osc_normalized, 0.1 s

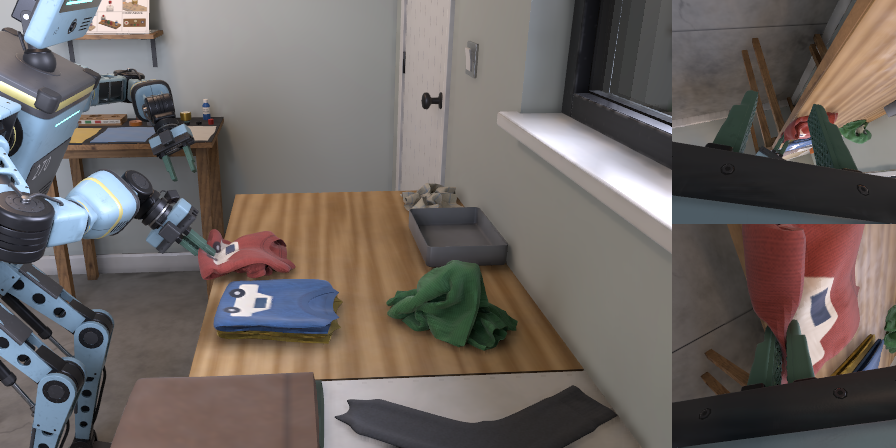R 505 -235 32, 72 0 -70, 70 -1 72, 7. L 392 180 97, 34 -57 -75, 91 1 41, 49. Base. Camera 715 -1551 602, 5 93 -36, 100 -6 0

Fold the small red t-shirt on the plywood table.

[0.000, 0.000, 0.000, 0.000, 0.000, 0.000, 0.86, 0.000, 0.000, 0.000, 0.000, 0.000, 0.000, 0.12, -0.007, 0.000, 0.000]
